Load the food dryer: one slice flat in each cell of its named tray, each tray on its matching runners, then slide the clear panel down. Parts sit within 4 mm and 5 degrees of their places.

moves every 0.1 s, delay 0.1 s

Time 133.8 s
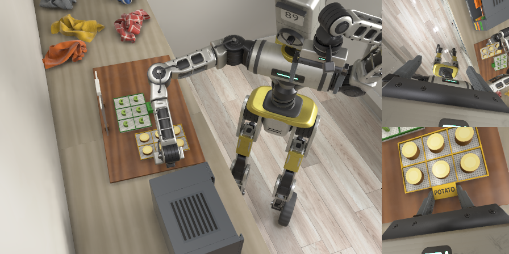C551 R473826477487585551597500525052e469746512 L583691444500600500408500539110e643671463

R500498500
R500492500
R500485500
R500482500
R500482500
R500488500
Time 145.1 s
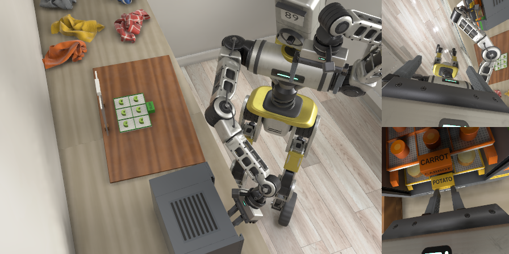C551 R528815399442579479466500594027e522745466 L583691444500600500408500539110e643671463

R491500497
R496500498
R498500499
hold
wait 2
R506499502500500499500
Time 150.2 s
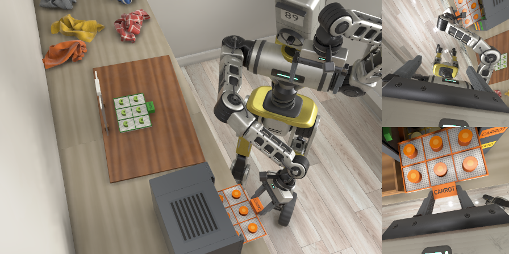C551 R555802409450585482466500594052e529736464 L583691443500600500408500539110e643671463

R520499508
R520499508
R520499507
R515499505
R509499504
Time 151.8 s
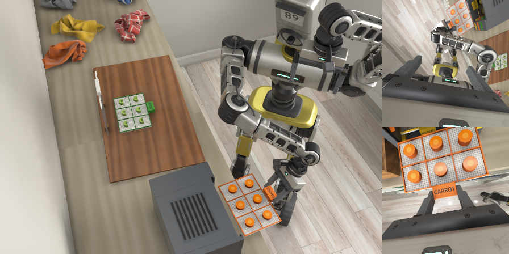C551 R568805423451585479461500592052e532737464 L583691443500600500408500539110e643671463

R497511532500496500500e486502502
R497511534500495500500e487502502
R497511535500495501500e491503501
R497512535500496501500e493503501
R496512535500496501500
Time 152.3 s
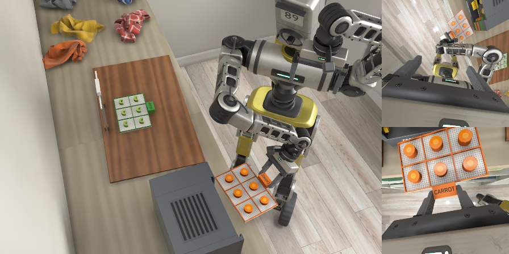C551 R566811441453585475453500588052e526738465 L583691443500600500408500539110e643671463

R494511534500496501500
R492509532
R491508530501499500500
R490507528
R487507526500501501500
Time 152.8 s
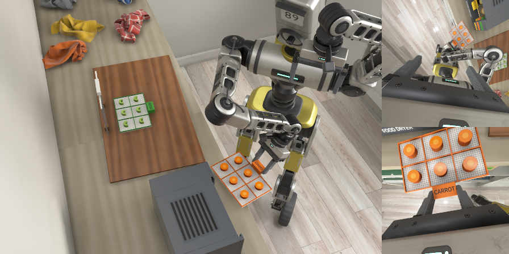C551 R563817459455585472448500586052e522741466 L583691444500600500408500539110e643671463

R485506525500502501500
R483504523500503500500
R480503522500505500500
R476502522500508501500
R471501520500510501500
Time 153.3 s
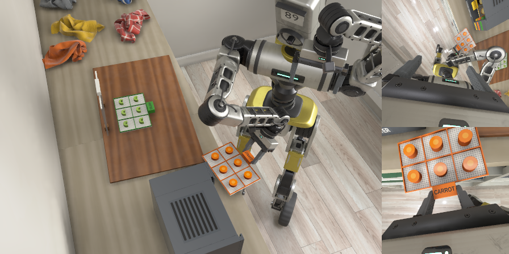C551 R554820472454585475452500588052e516744467 L583691444500600500408500539110e643671463

R466499518500512501500
R462497516500515501500
R461496513500516501500
R461495509500516501500e465487521
R462495507500517501500e465486524
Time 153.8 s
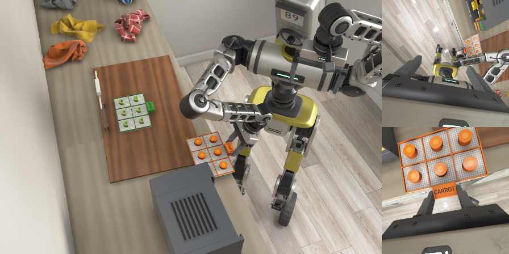C551 R535819482449585487476500597052e499743475 L583691444500600500408500539110e643671463

R464495506500517501500e465487527
R465496505500516501500e469488529 Le499502500
R466496503500516501500e474488528
R468495502500517501500
R469495500499517501500
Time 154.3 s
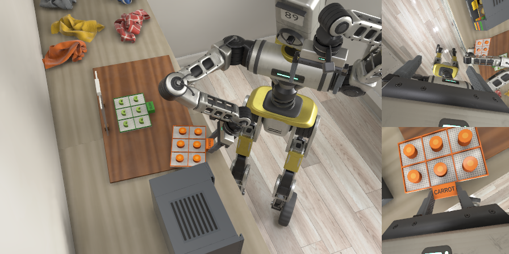C551 R515817485447585504507500600052e482736491 L583691444500600500408500539110e643671463

R471497498500516501500
R472496496500516501500
R473496494500516500500
R474497493500516500500
R475499493500517501500
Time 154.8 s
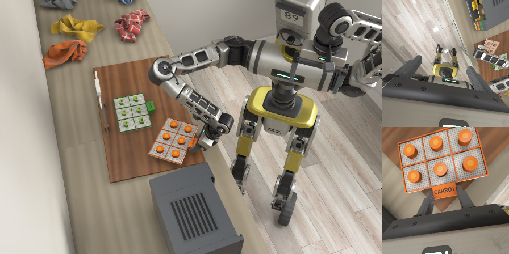C551 R499815484452585520539500592052e472732505 L583691443500600500408500539110e643671463

R476502493500516501500
R479508494500513501500
R484513495500511501500e498514503
R491514497500507501500e498515502
R496512499e500510499
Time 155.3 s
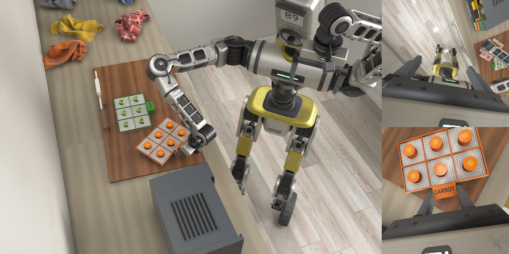C551 R487819481459585533563500578052e470735510 L583691444500600500408500539110e643671463

R499510499e500505497
R500509500e502504496
R500508500501500500500
R500508500501500500513
hold
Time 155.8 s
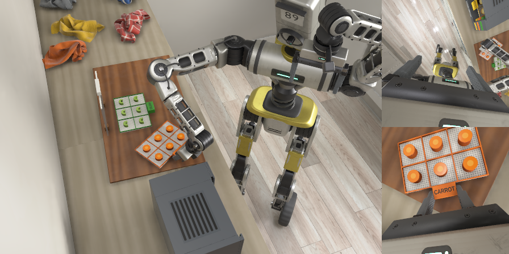C551 R486825480459585534564500577052e470739509 L583691444500600500408500539110e643671463

R500501500500500500500
R500500500
hold
hold
R500499500
R500491500
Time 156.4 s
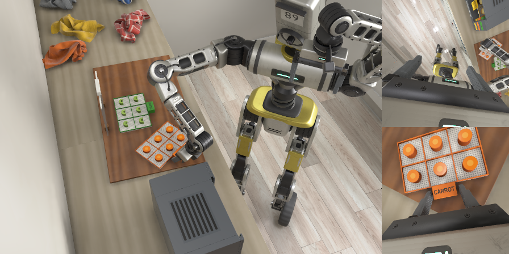C551 R486826480459585534564500577065e470740509 L583691444500600500408500539110e643671463

R500483500
R500481500
R500482500
R500489500
R500496500
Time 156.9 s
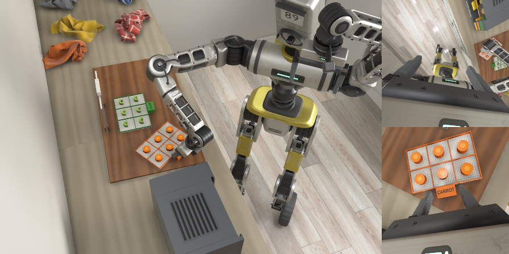C551 R486818480460585534564500577065e469736511 L583691444500600500408500539110e643671463

hold
hold
R500499510499505499476
R500497523497512497500
R500496538494520495500
R501496547493524494500 L500500501
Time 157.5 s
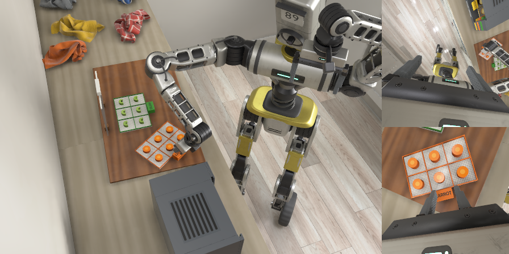C551 R486816485464586535570500571041e467736517 L583691443500600500408500539110e643671463

R501500539494518495500
R501505524497510498500
R500507511
R500505503500501500500
R500503500
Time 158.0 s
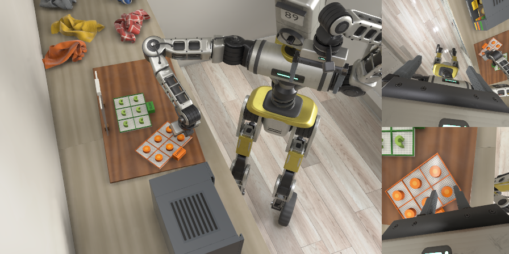C551 R487817502480591535587500549041e464738539 L583691444500600500408500539110e644671463

R500501500
hold
hold
R500510500
R500519500501500500500
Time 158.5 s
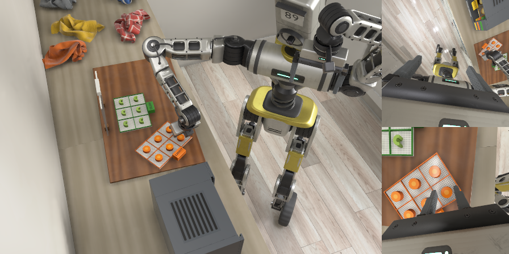C551 R487818502480591535587500549041e464738539 L583691444500600500408500539110e644671463

R500516500
R501508500
hold
R500500500
R500500500500500499488
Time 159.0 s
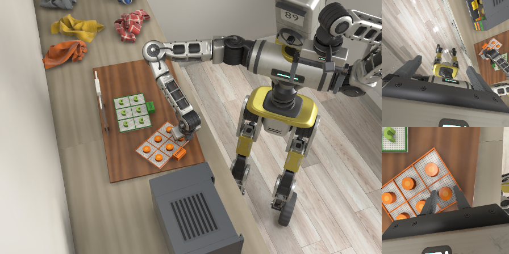C551 R487824502480591536587500549041e464740536 L583691444500600500408500539110e644671463

hold
hold
hold
R499498500500500500497
R499487500
R500476500
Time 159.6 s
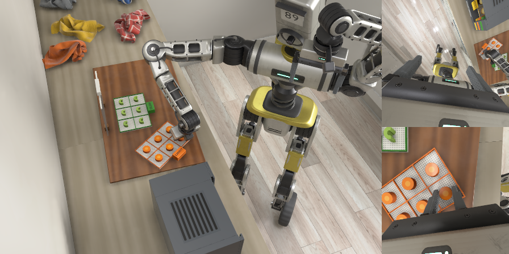C551 R487823502481591536587499549031e464740537 L583691444500600500408500539110e644671463

R499481501
R497493502
R498501501
R499503500
hold
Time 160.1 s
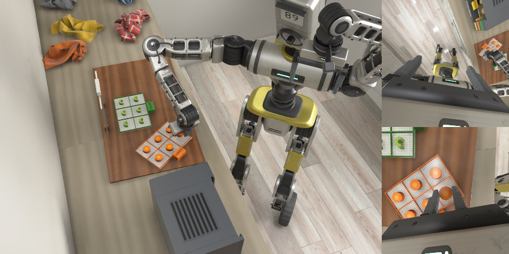C551 R486817502481591536587499549031e464738541 L583691444500600500408500539110e644671463

hold
hold
R501511501
R501521501
R500518500
R500509500500500500506
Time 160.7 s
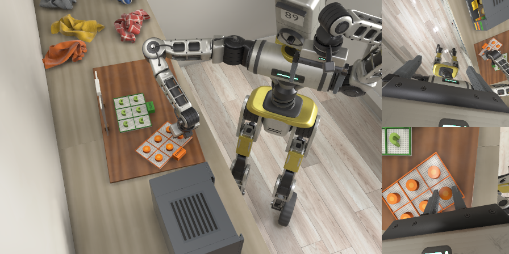C551 R486822503481591536587499549031e464740539 L583691444500600500408500539110e644671463

hold
hold
hold
R500498500
R500488500
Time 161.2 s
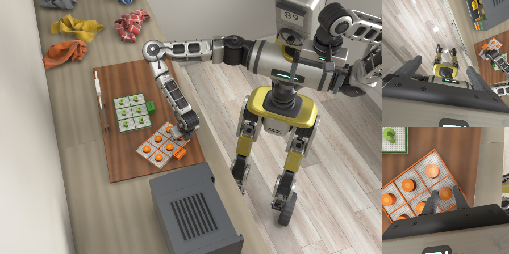C551 R486824503481591536587499549037e464740538 L583691444500600500408500539110e644671463

R497478503500500500503
R484477514
R472481525499500500500
R473494525
R481506518500500501500
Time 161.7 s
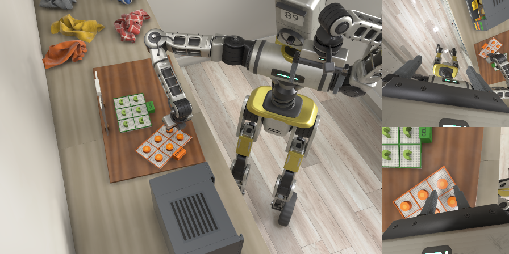C551 R478815510481592535587500549040e466739552 L583691444500600500408500539110e644671463

R491509508
R497506502
R500503500
hold
hold
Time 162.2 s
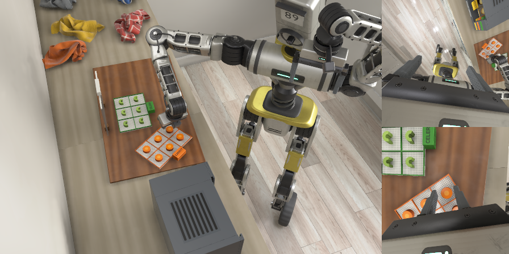C551 R475818513480591535587500549040e467740558 L583691444500600500408500539110e644671463

R501510499
R501519498
R500516499
R500508500
hold
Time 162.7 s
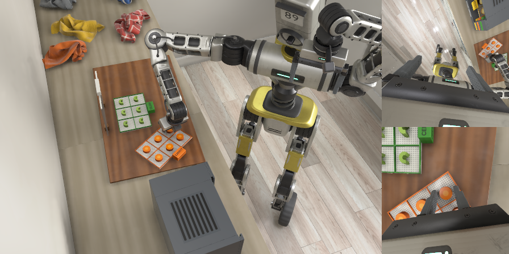C551 R475824513480591535587500549040e466740555 L583691443500600500408500539110e644671463

hold
R500500499500500500488
hold
R500500500
hold
R500498500
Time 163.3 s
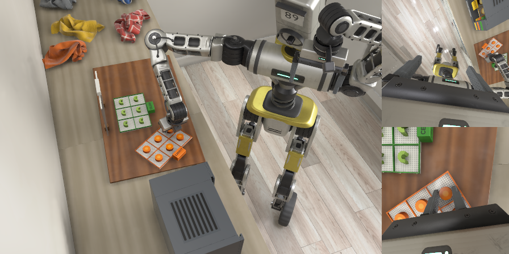C551 R475824513480591535587500549031e466741554 L583691444500600500408500539110e644671463

R500486500
R499476500
R496482502
R494493503
R495500501
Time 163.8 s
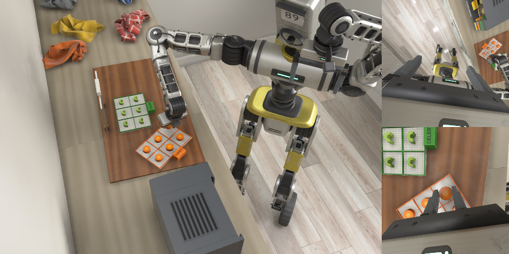C551 R474817513480591535587500549031e467740558 L583691444500600500408500539110e644671463

R498503500
R500503500
hold
hold
R501511500
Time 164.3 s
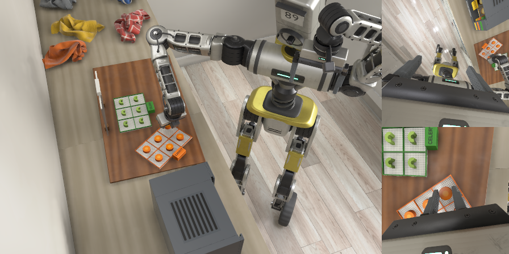C551 R473818513480591535587500549031e467740559 L583691444500600500408500539110e644671463

R501520501
R500517501
R500509500500500500506
hold
hold
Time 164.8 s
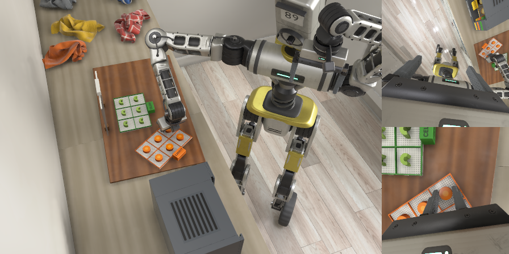C551 R473824514480591536587500549037e466741556 L583691444500600500408500539110e644671463

hold
R500498500
R500488499
R501477496
R506473486500499500500
R511474474501497501500
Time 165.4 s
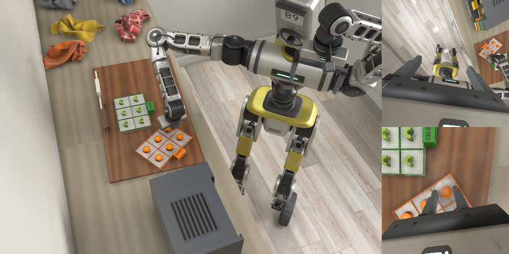C551 R473819513480591535587500549037e467740557 L583691444500600500408500539110e644671463

R515481460503494501500
R518488452504491502527
R518491454505486503500
R515493460505483504500e506493443
R512502468504483504500
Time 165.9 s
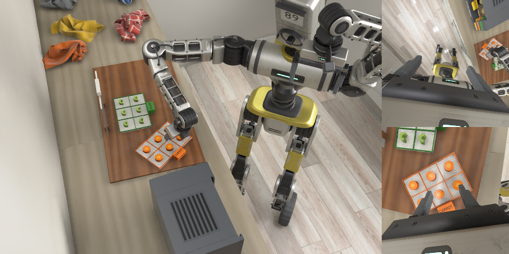C551 R481809492472589537579500561064e465738532 L583691443500600500408500539110e644671463

R509511475503486504500
R505519486502492502500
R502521494500496501500
R501516498
R500508499500500500500
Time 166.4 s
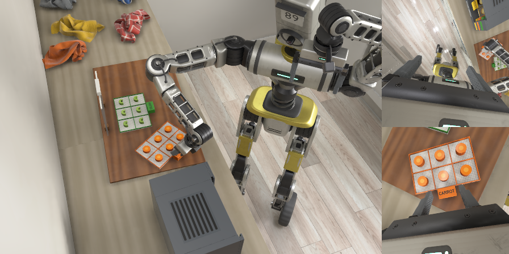C551 R485816481459585534564500577064e468739514 L583691444500600500408500539110e643671463

R500503500
hold
hold
hold
R501511500
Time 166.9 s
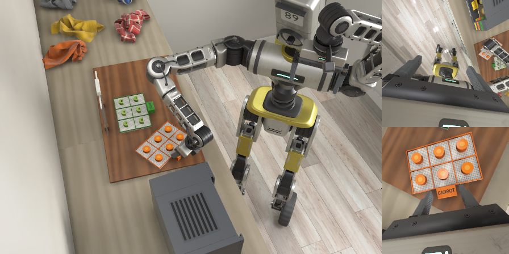C551 R486818480459585534564500577064e469740513 L583691444500600500408500539110e643671463

R501522500
R500519500
R500510500
R500504500
hold
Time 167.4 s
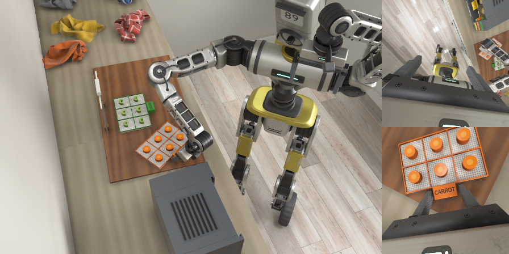C551 R486825480459585534564500577064e469744512 L583691444500600500408500539110e643671463

hold
R500500500500500499475
hold
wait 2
R501499500
R503494500500499500500
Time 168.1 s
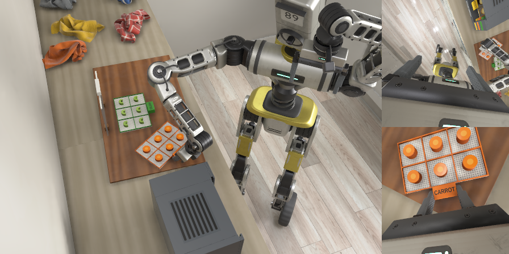C551 R486826480460585534564500577052e469744512 L583691444500600500408500539110e643671463

R505489501500497500500
R512487502500492501500
R521487503500487501500
R528490504500484501500e505496487
R530494505501483500500e507497483
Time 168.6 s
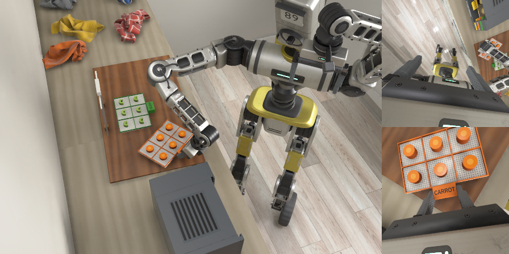C551 R490821481457585530557500582052e469742511 L583691444500600500408500539110e643671463

R532498505501482500500
R532500505501482500500
R532501504500482500500
R533501504500482500500
R533501503500482500500
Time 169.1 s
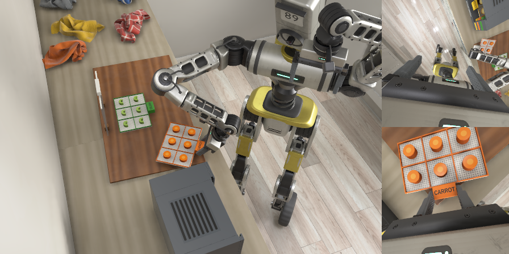C551 R509819484449585512523500597052e475744500 L583691444500600500408500539110e643671463

R534502501500482501500
R535501499500482501500
R536500496500482500500e532506469
R537500493500482500500e539497466
R538500490500482500500e542495468
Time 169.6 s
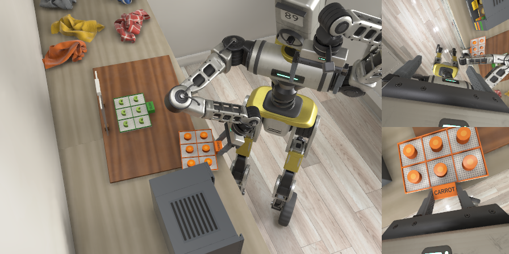C551 R528820483448585494488500599052e489749484 L583691444500600500408500539110e643671463

R539499486501483500500e539497474
R539498482500484500500e539492477
R535497480500486500500e537487481
R529497481500489501500e530488486
R524497480500492500500
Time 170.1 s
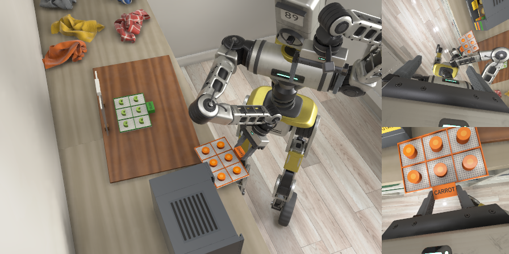C551 R549819475452585478458500591052e511745470 L583691444500600500408500539110e643671463

R521496479499494500500
R517495478499495500500
R515494478500496500500
R514493476
R513493475499499501500
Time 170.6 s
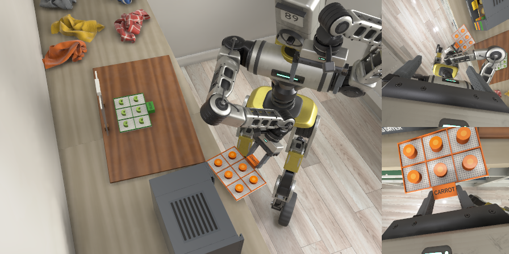C551 R560817463455585473448500585052e519742466 L583691444500600500408500539110e643671463

R511492473
R510491472499501500500
R508491471500502500500
R507490470500503500500
R507489469499503500500
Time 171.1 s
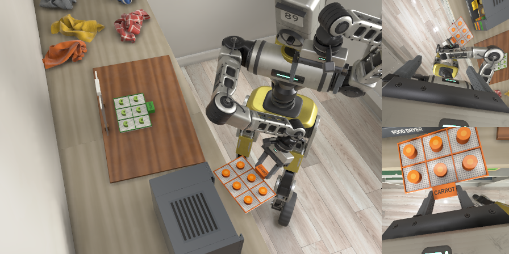C551 R565813448455585473448499586052e523739465 L583691444500600500408500539110e643671463

R506489468499504501500
R505489467499505501500
R503489467499505500500
R502488467499505500500
R502488468499506500500
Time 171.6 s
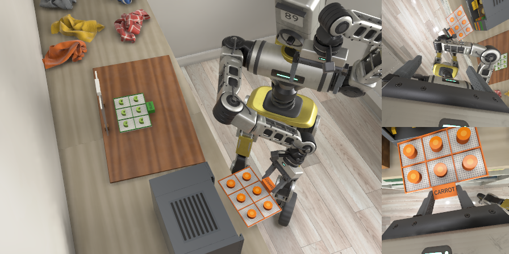C551 R568807431453585477456500590052e529738464 L583691444500600500408500539110e643671463

R502489470500506500500
R501490473500505501500
R500493480499504501500
R500495487
R499497493499501500500
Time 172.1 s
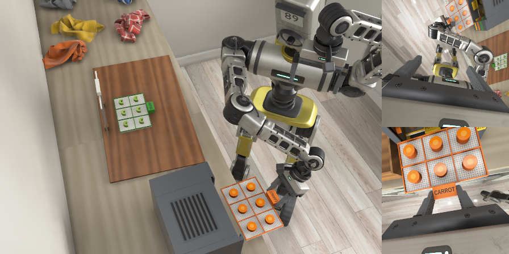C551 R569802416451585482465499593052e538738464 L583691444500600500408500539110e643671463

R497498497
R496499498
hold
R499500500500500501500
hold
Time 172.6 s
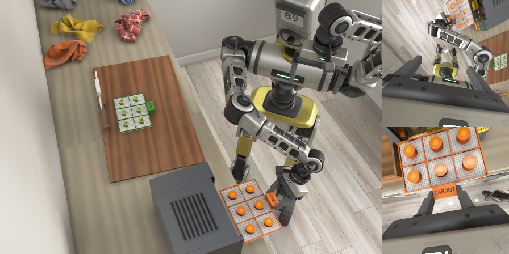C551 R568801413451585482466500594052e538738464 L583691444500600500408500539110e643671463

hold
hold
R498501500500500501500
R496503499
R492502497
R489500496
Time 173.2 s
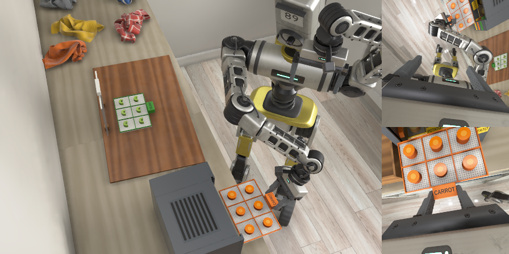C551 R567802413450585482466500594052e537738464 L583691444500600500408500539110e643671463

R489500496
R490500497
R493499498500500501500
R495499498
hold
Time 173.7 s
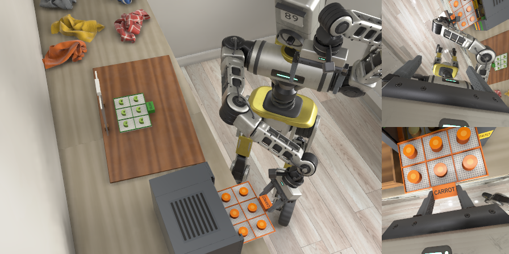C551 R562803411450585482466499594052e534738464 L583691444500600500408500539110e643671463

hold
hold
R497499499
R493499497
R487499494
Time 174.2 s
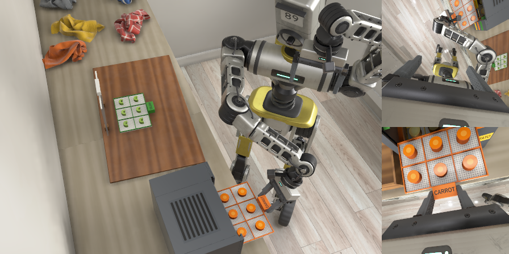C551 R560803410450585483466499594052e533738464 L583691444500600500408500539110e643671463

R483499493
R480499492
R480500492
R480500493
R481499493
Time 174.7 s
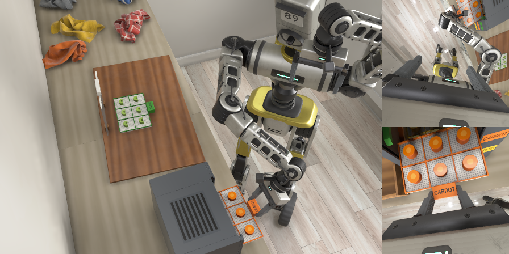C551 R550803407450585483466499594052e528738464 L583691444500600500408500539110e643671463

R481499493
R481499493
R482500494
R483500494
R483499494
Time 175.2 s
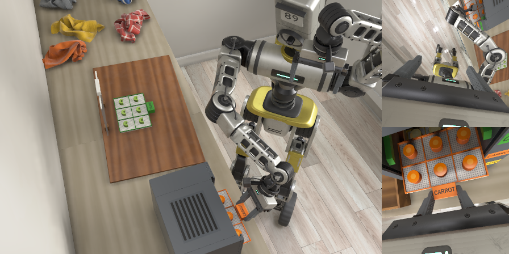C551 R540803403450585483466499594052e522738466 L583691444500600500408500539110e643671463

R483499494
R483499494
R483500494
R484500494
R485499494
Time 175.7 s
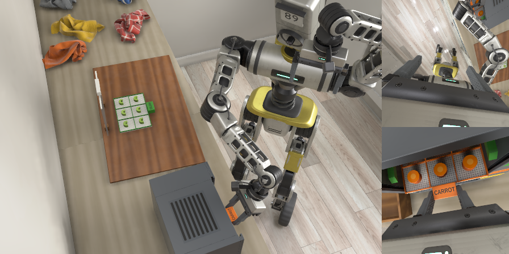C551 R531803400450585483466499594052e518739467 L583691444500600500408500539110e643671463

R485499494
R485500494e496497501
R485500494499500501500
R485499495
R488500496
